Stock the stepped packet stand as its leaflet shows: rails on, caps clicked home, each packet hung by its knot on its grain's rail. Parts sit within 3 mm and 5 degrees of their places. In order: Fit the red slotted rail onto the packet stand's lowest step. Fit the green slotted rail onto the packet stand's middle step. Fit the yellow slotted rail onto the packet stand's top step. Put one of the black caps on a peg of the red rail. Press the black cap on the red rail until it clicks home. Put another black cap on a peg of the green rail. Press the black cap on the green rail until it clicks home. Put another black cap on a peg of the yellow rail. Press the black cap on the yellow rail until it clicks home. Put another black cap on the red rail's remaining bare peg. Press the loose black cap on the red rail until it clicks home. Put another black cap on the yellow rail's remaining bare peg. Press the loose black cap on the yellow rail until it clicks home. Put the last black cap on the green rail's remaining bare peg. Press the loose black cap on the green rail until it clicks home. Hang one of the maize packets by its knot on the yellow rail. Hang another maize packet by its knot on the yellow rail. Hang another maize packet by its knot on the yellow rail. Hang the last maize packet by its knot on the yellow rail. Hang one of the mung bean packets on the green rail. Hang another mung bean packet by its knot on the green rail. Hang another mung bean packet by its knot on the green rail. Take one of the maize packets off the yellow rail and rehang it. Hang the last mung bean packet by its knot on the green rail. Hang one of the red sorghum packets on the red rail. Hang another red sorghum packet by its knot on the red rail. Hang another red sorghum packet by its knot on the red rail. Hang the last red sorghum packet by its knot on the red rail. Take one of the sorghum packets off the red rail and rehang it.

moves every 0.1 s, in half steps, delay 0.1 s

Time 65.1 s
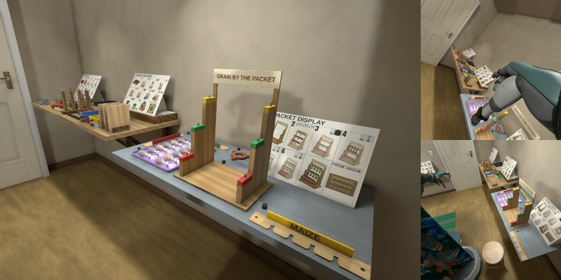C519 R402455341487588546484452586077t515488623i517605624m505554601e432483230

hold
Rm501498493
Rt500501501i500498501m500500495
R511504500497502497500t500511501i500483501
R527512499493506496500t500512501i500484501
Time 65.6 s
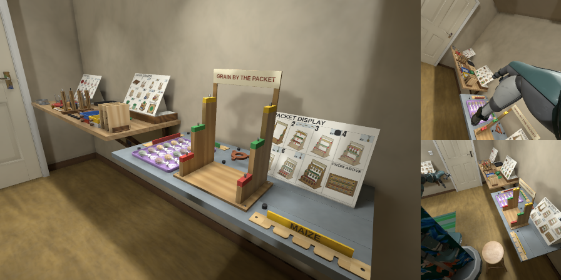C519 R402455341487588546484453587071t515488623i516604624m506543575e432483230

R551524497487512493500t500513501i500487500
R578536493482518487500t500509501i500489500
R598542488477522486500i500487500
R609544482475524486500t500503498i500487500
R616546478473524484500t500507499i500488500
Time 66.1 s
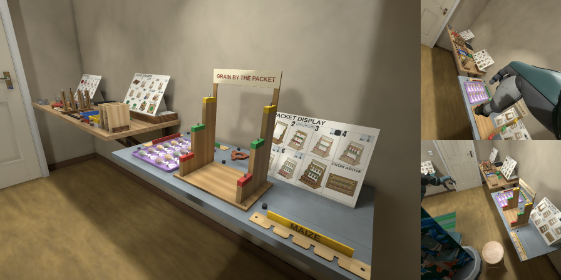C519 R421464338501595532494468594043t515504625i516579625m506544574e430484229

R619548475473524484500t500510500i500488500
R622546472475524486500t500511500i500495500
R622544470476522487500t500511500i500495500
R623546468476522487500t500510500
R627546467476522490500t500511500
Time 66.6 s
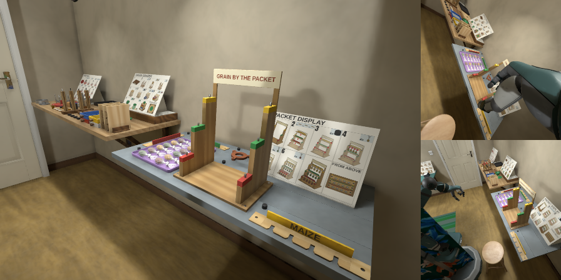C519 R452476330516598508512490599024t515517625i516568626m506544574e424483230

R627544464475520491500t500503499i500495499
R627544464475518494500t501515496i502483495m500500498
R629544463476518496500t500504499i500495499m500499500
R629544460477516497500t501514497i501490497m500500498
R625542458480514497500t499497502i498510503m500500501
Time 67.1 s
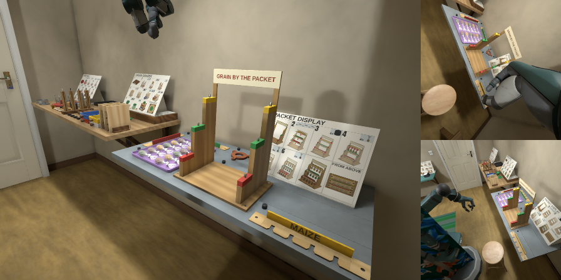C519 R483489321519597483529511595005t516530623i517557623m506543573e424482240

R616540458483512500500
R595534462486510500500
R571526469492506500500
R543514478496502499500
R521504487
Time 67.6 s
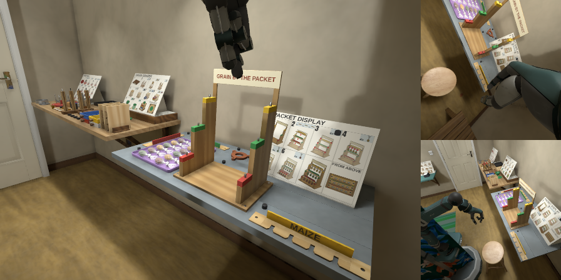C519 R506497312516594470537523590011t515528624i515565626m506544574e431482249

R509500494499500499500
R503500497
hold
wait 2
B500500503
B499500509
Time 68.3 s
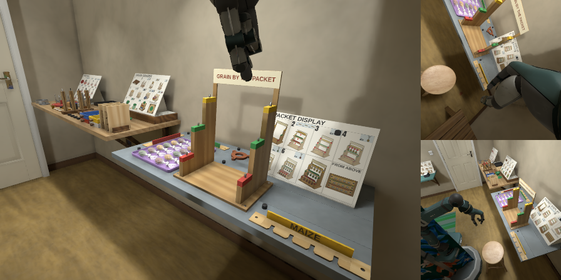C519 R508498311517594469537523590012t515528624i515565626m506544574e431482249

B499500515
B498500521
R500500500500500500500 B498500527
B498500532
B497500537
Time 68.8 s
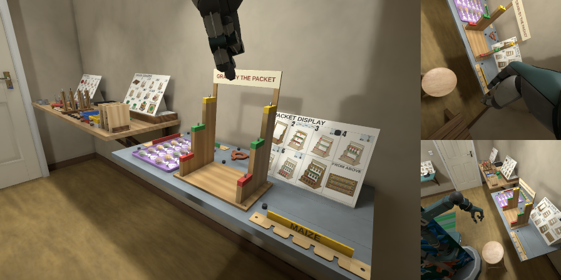C519 R503498316519594470531523592012t515528624i515565626m506544574e430482250

B496500542
B496500548
R499500501 B496500552
B496500556
B495500561
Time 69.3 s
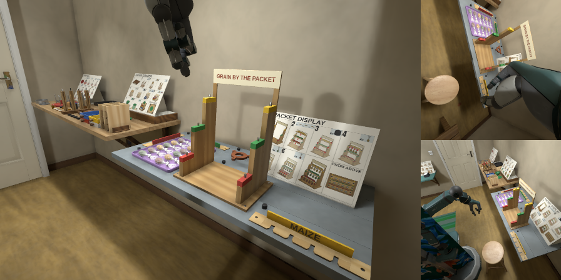C519 R487498329523594474515523596012t515528624i515565626m506544574e426482251

B495500565
B495500569
B495500572
B494500575
B493500577
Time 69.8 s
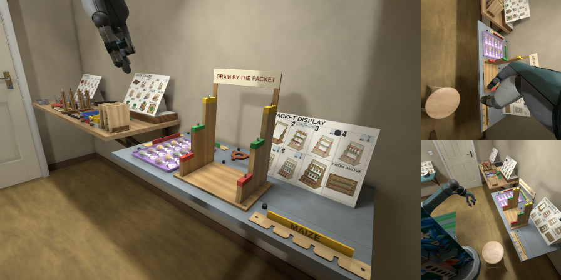C519 R460498342529594481490523597012t515528624i515565626m506544574e421482251

B493499580
B494499582
R499500501 B494499583
B493499584
B493499585
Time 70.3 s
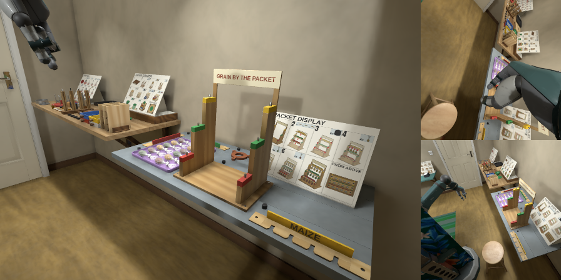C519 R424498348533594490462523589012t515528624i515565626m506544574e414482250

B493499585
B493499585
B494499584
B494499583
B494499582
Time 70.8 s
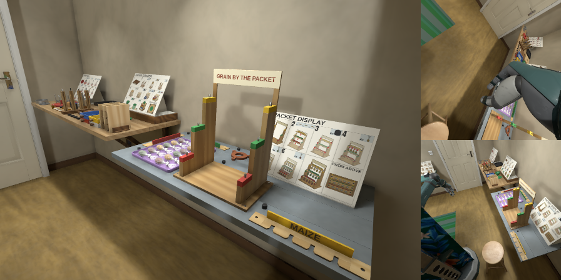C519 R385498342535594501435523572012t515528624i515565626m506544574e408482247

B494499580
B494499579
B494499576
B494499572
B494499569
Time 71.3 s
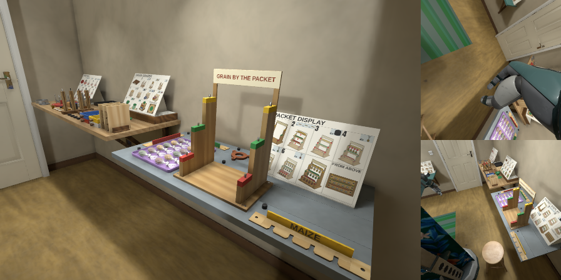C519 R353498326533594512416523549012t515528624i515565626m506544574e403482242

B495499566
B496499562
B496499558
B496499554
B496499549
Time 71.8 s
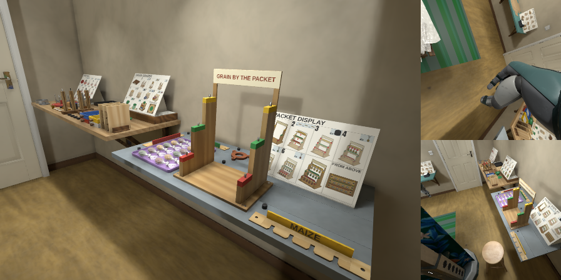C519 R331498306529594520407523527012t515528624i515565626m506544574e401482237

R501500501 B497500544
B497500538
B497500534
B498500529
B499500523
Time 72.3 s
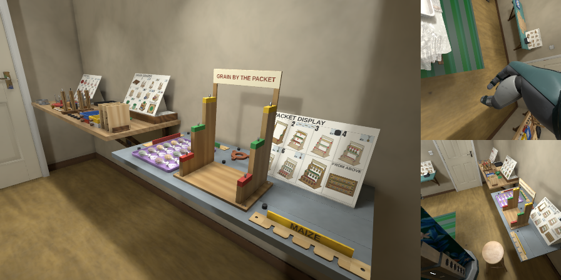C519 R320498291525594524403523512012t515528624i515565626m506544574e400482233

B499500517
R501500501 B499500511
B500500505
B502500500
B506500495
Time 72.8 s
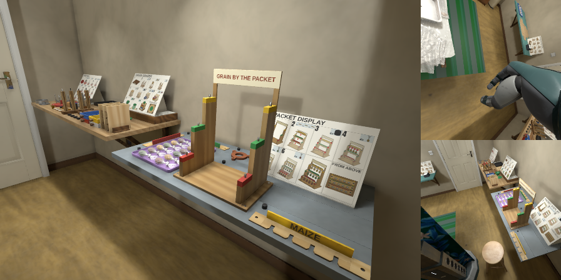C519 R317498285524594526403523507012t515528624i515565626m506544574e399482232

B511499489
R499500501 B517499484
B523499481
B528499478
B533499474
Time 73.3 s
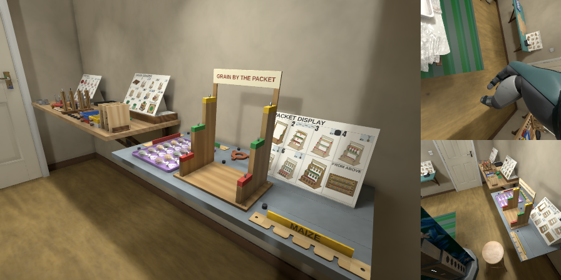C519 R315498295525594524403523512012t515528624i515565626m506544574e395482237

R500500503 B537499469
B542499463
B547498457
B551498452
B554497450
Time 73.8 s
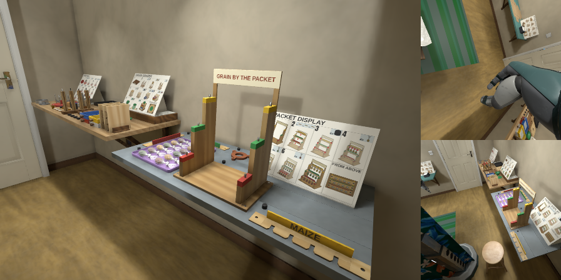C519 R310497322528594521406523525012t515528624i515565626m506544574e381482255

B558497447
B561497445
B564496441
B567496438
B569496438
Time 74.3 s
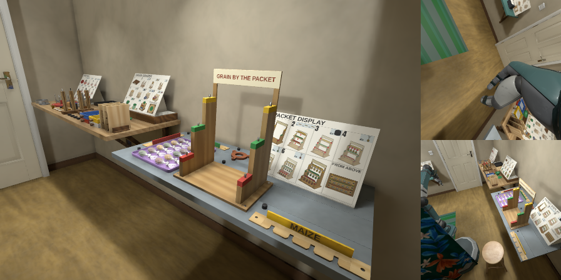C519 R311498365532594514413523544012t515528624i515565626m506544574e367482284

R501500501 B571495435
B571495434
B572495435
B573495434
B573495434
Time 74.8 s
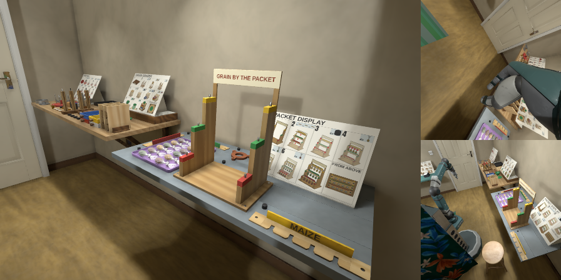C519 R324498415535594506427523564012t515528624i515565626m506544574e357482323

B573495435
B572495436
B571496437
B569496439
B568496439
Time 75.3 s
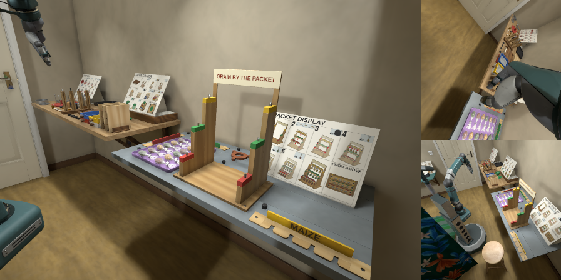C519 R350498461535594496446523581012t515528624i515565626m506544574e358482363

B565496441
R501500499 B562497445
B559497448
B556497450
B553498453
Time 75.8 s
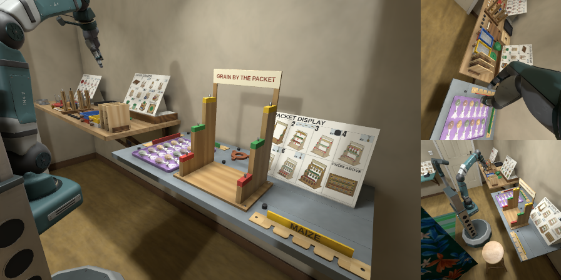C519 R382498495533594489466523591012t515528624i515565626m506544574e368482397

B549498458
B544498461
B539499465
B534499471
B530499474
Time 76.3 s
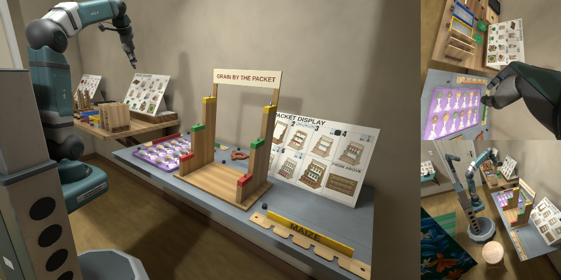C519 R410498515531594483482523596012t515528624i515565626m506544574e380482421

R500500500 B525499479
B519500485
B514500489
R497498497 B509500492
hold
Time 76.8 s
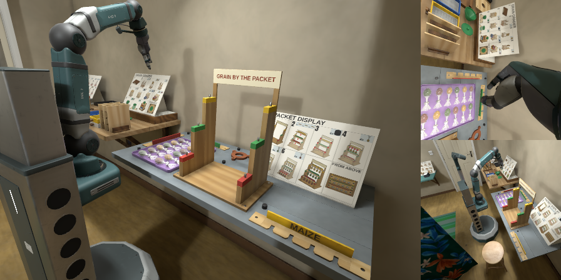C519 R424498523529594481489523597012t515528624i515565626m506544574e387482432

B498500503
B495500513
B492500525
B489499537
B486499547
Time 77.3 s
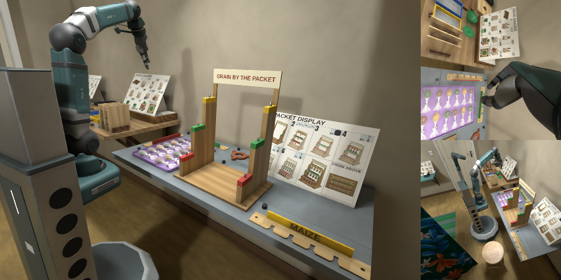C519 R419498524530594482485523596012t515528624i515565626m506544574e386482431

R499500499 B484499555
R499500501 B482499562
B480499568
B479499573
B478498576
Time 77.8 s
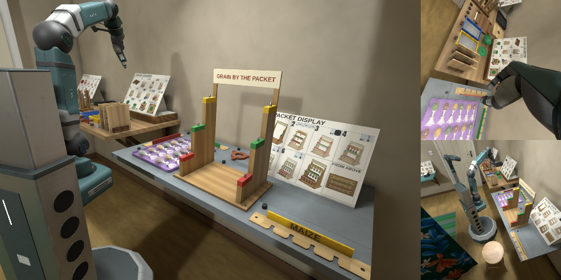C519 R390498522533594489464523590012t515528624i515565626m506544574e378482424

B478498577
B479498574
R500500500 B480498572
B481498567
B483499561
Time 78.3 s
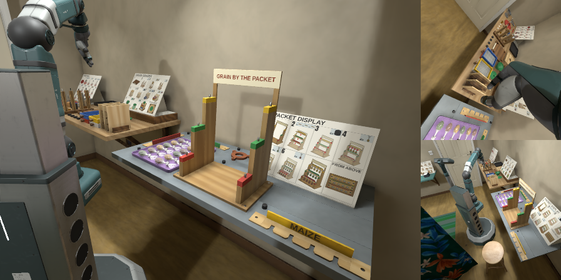C519 R355498510535594499439523576012t515528624i515565626m506544574e372482412

B485499553
R501500501 B488499545
B491499536
B494499525
B497499514
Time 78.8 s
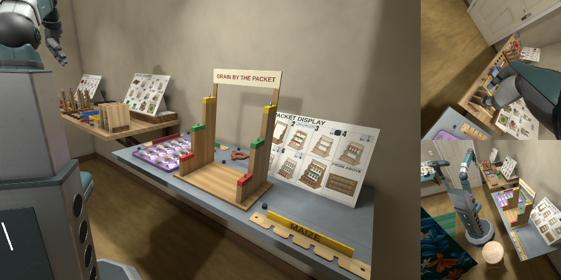C519 R335498496534594506426523564012t515528624i515565626m506544574e369482404

R501500501
hold
hold
hold
hold
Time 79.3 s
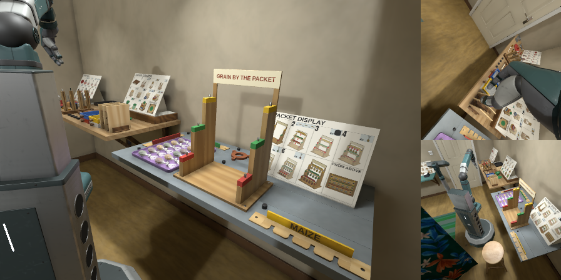C519 R333498495534594507425523562012t515528624i515565626m506544574e369482403

R503502503 B500500500
R514506509499502499500
R531514520499502496500
R552526536497504491500
R572536547496504490500
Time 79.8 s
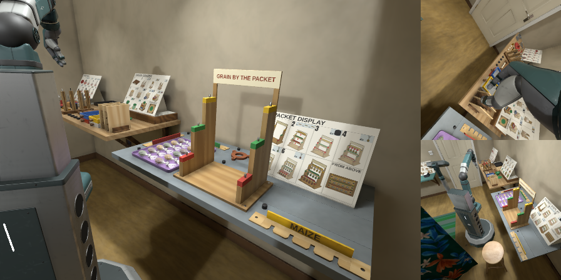C519 R336499497536593506426525563012t515528624i515565626m506544574e369482404

R587544554493506487500
R597550559492506489500
R601554560492504489500
R604556560493502490500
R603556559493502490500
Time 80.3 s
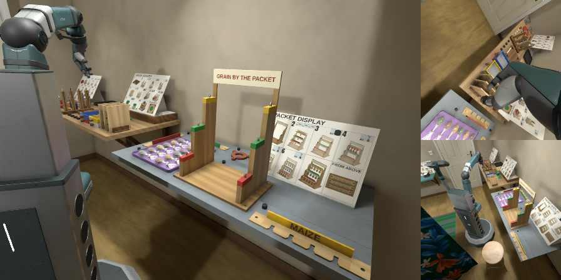C519 R358511510545589498432536564012t515528624i515565626m506544574e369483413

R603558559492502491500
R601560557493500493500
R600562556496500493500
R597566556494498494500
R594572556494498494500
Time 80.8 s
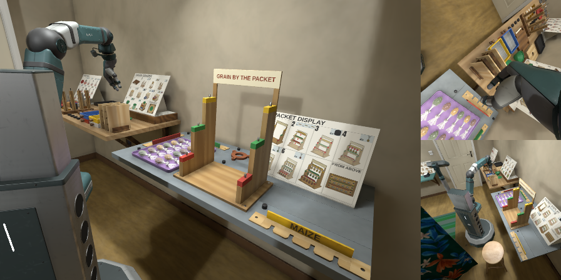C519 R385527525551586491436545562012t515528624i515565626m506544574e373487428

R589578553494498494500
R583582550496496496500
R579588551496496496500
R573592551494496497500
R569594550497496497500
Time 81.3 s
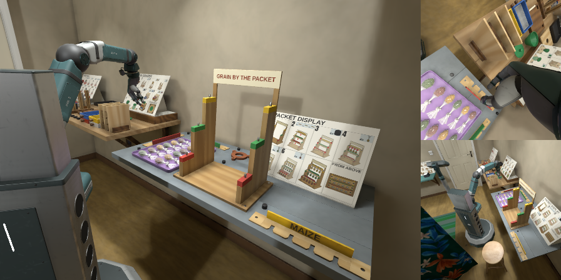C519 R408549539555583487436551558012t515528624i515565626m506544574e381496446

R565598548499494496500
R561598547
R558600547500494497500
R551596543500494497500
R545586534500496497500
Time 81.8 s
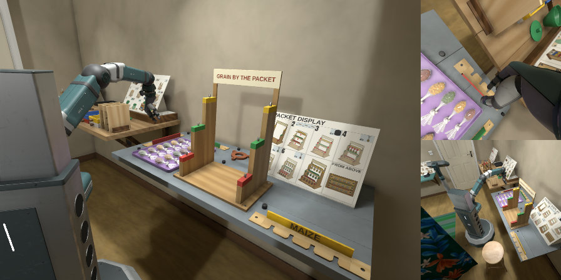C519 R425575552557581486435554553012t515528624i515565626m506544574e390513462

R534566526503496497500
R523546517
R511522506501498499500
hold
R500500500
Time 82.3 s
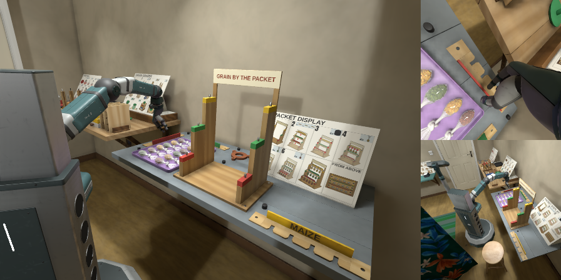C519 R433591558559580488435555552012t515528624i515565626m506544574e394524469

hold
R499504501t500502500i500498500
R501514504
R506530509t500502500
R507546513
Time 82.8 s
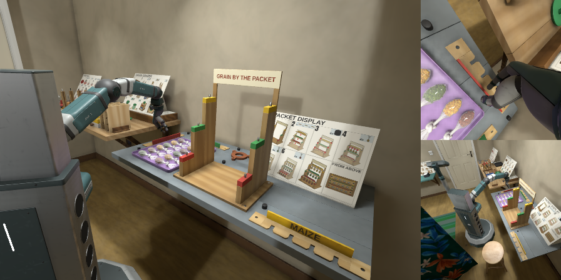C519 R433593559559580488435555552010t515529624i515563626m506544574e395525469

R507554513t500505500i501494500
R506546511500500500500t500505500
R504532507t500505500i501494500
R503518503t500505500i500493500
R500506500500500500500t500500499i500495500
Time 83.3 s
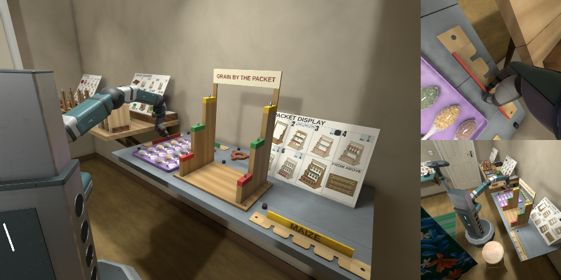C519 R435604562559580488435555552002t515534625i516558626m506544574e396532473

Rt500504499i500495498
Rt501509497i502492496m500500497
Rt501514496i501493496
Rm500500497
Rt501515496i502490497m500500497
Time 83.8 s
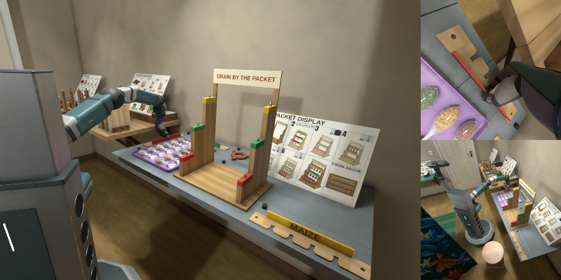C519 R435605561559580488435555552000t515534624i516555625m506544572e396533473

Rt501513497m500500497
Ri502489497m500500497
hold
R503498500t500513496m500500497
R501482499
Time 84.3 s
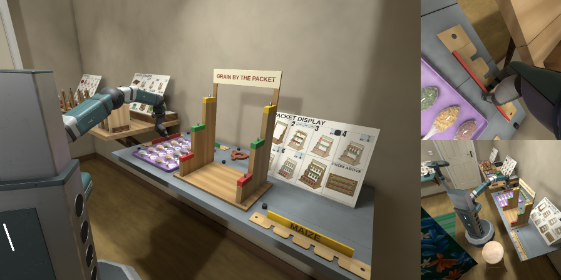C519 R435604562559580488435555552000t516534625i517555626m506544568e396532473

R500466497
R500456497m500500497
R500456497
R500472497t502508498i502488496m500501498
hold
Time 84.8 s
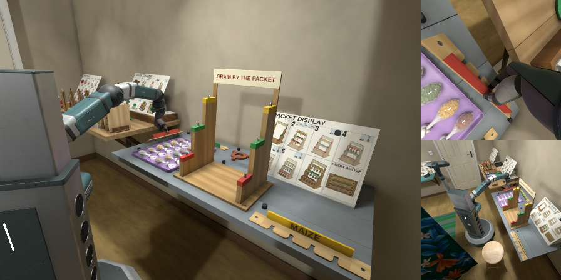C519 R435595561559580488435555552000t514539624i517554626m506544564e396530472

hold
hold
R506490494501508501500
R511480489501518504500
R518468482503528506500
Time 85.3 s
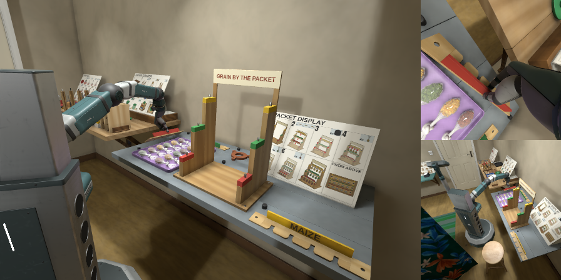C519 R436593560557581486437555555000t514538624i517554626m506545563e396529471

R521460476504536507500
R526450469503544509500
R527446465503548509500
R527444462504550510500t503509497m500500499
R526444458503550509500
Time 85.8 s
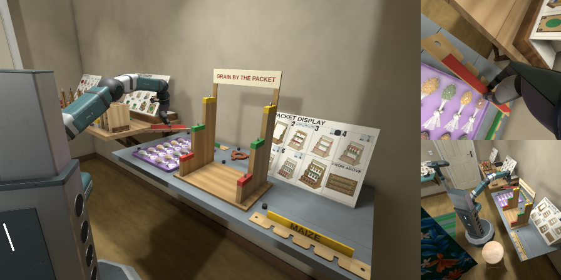C519 R441581552543585469459549577000t514538624i517554626m506545563e399523467

R521444456501548510500
R520442455501548510500
R520442452501548510500
R520444449501550510500
R519442451501548510500
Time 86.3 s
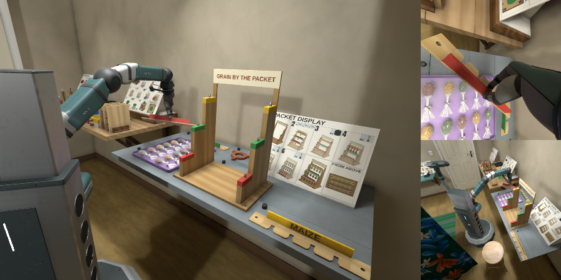C519 R446566539517589457494545589000t515538624i517554626m506545562e401513458

R517442449500548508500
R514442449500548508500t504508497
R514442449499548510500
R516442451499548510500
R516442453500548508500
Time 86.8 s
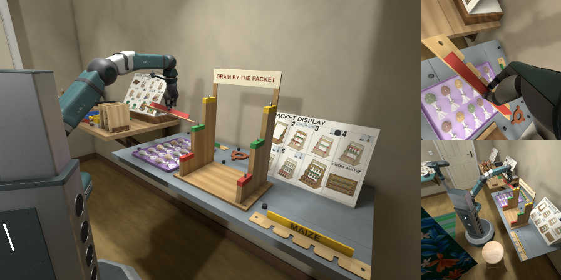C519 R449550525488589456531545583000t516538624i518554626m506545562e402505449

R516440453501550507500
R514440455501550507500
R516442459500548508500
R516442462500548508500
R516442462501550507500
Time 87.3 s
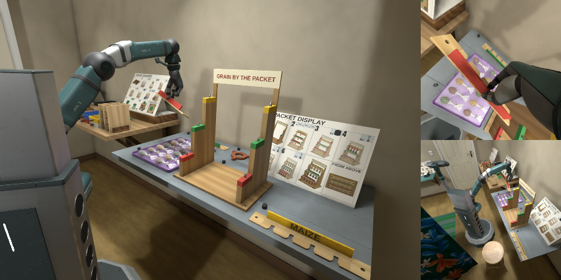C519 R452534513464588468563548561000t517538624i518554626m506545562e403501442

R514444460503550506500
R513446462503550506500
R513446462503550506500
R512448460503550506500
R507452459501550507500
